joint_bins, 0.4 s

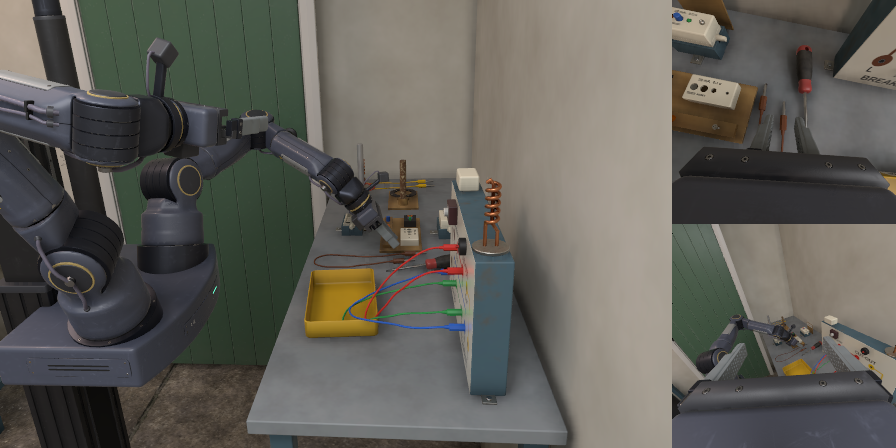R joints -7 -17 -28 109 56 87 86, 329 -203 486, 32 94 -13, 93 -34 -12, 110. L joints 63 63 68 107 61 -52 61, 566 330 68, 61 7 -79, 11 -99 0, 30. Torso joints 542. Base. Camera 574 -1003 625, -11 93 -36, 99 9 -5

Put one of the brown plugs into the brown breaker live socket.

128 128 128 128 128 128 128 255 127 131 125 125 124 129 129 70 128 128 128 128
